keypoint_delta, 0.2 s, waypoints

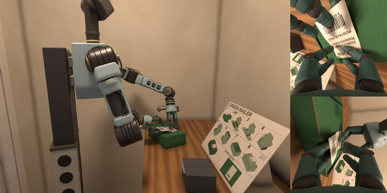R 87 374 994, 84 39 38, 36 -92 16, 28, tips 19 -25 131, 19 19 131, -19 19 131, -19 -24 131. L 167 385 1016, 6 90 -43, 3 43 90, 20, tips 19 17 131, 19 -19 131, -19 -19 131, -19 18 131. Base. Camera 1260, 0 19 98, 100 1 0

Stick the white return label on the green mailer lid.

R501500500502496501498506500t500504499i500493498m500492498r500506498 L499506501502505509501495489t500512503i500500500m500499500r500506501 B500500500
